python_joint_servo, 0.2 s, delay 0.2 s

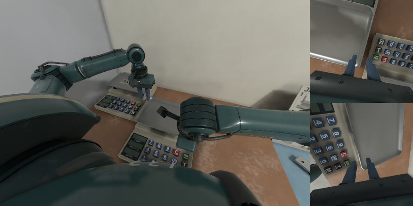R joints 89 4 -89 121 -111 98 14, 318 55 144, 36 5 -93, 91 19 36, 28. L joints 68 69 -61 115 90 -96 55, 405 305 149, 3 -10 -99, -19 98 -11, 27. Torso joints 382. Base. Camera 98 45 494, 60 39 -70, 55 -84 0
right.servo_j([1.555, 0.073, -1.556, 2.113, -1.929, 1.709, 0.238])
right.gripper.move(0.028)
left.servo_j([1.193, 1.211, -1.063, 2.002, 1.572, -1.673, 0.953])
left.gripper.move(0.027)
torso.move(0.382)
base.move(0.000, 0.000, 0.000)

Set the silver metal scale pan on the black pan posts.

right.servo_j([1.793, 0.029, -1.463, 2.161, -1.659, 1.695, 0.351])
right.gripper.move(0.045)
left.servo_j([1.305, 1.262, -0.971, 2.092, 1.729, -1.817, 1.031])
left.gripper.move(0.045)
torso.move(0.383)
